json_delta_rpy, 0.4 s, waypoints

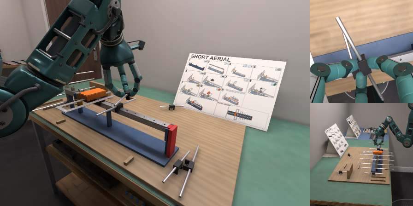R 394 -38 164, 24 -8 -97, -67 -74 -10, 14, tips 0 -13 151, 16 9 153, -13 7 151. Base. Camera 65 -361 315, 77 51 -38, 56 -82 5

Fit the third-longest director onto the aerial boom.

{"arm": {"position": {"x": -28.5, "y": -12.0, "z": -23.4}, "rotation": {"roll": 1.5, "pitch": -2.6, "yaw": -12.5}, "grip": 0.00, "thumb": {"thumb_x": 1.0, "thumb_y": 2.1, "thumb_z": -1.0}, "index": {"index_x": -17.0, "index_y": -8.0, "index_z": -9.0}, "middle": {"middle_x": 11.2, "middle_y": -0.1, "middle_z": -4.7}}, "base": {"forward": -0.1, "left": 0.0, "turn_left": 0.0}}
